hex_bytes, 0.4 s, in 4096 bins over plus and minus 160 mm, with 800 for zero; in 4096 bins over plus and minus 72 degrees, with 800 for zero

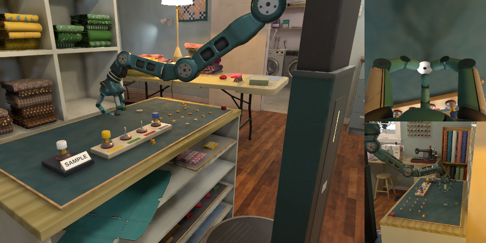R -300 320 1055, 0 100 0, 100 0 9, 26, tips 0 -22 136, 18 10 135, -18 11 136. Base. Camera 1145, 0 32 95, 100 1 0

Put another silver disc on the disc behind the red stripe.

4E6A436477FE80A77AD95800800800800800800800800800800800800
